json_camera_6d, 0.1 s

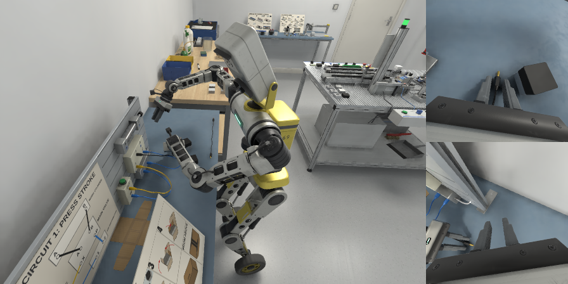R -334 -133 1238, -49 85 18, -64 -50 59, 24. L -223 42 1244, -15 20 97, 98 -11 17, 24. Base. Camera 834, 2 -78 -62
{"right": {"position": [-0.334, -0.133, 1.238], "rotation": [-0.589, -0.173, -0.790, -0.641, -0.495, 0.586], "gripper": 0.024}, "left": {"position": [-0.223, 0.042, 1.244], "rotation": [-0.139, -0.975, 0.175, 0.979, -0.108, 0.175], "gripper": 0.024}, "base": [0.000, 0.000, 0.000]}

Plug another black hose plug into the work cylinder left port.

{"right": {"position": [-0.334, -0.133, 1.238], "rotation": [-0.589, -0.172, -0.790, -0.641, -0.495, 0.586], "gripper": 0.024}, "left": {"position": [-0.224, 0.042, 1.243], "rotation": [-0.139, -0.975, 0.175, 0.979, -0.108, 0.175], "gripper": 0.000}, "base": [0.000, 0.000, 0.000]}
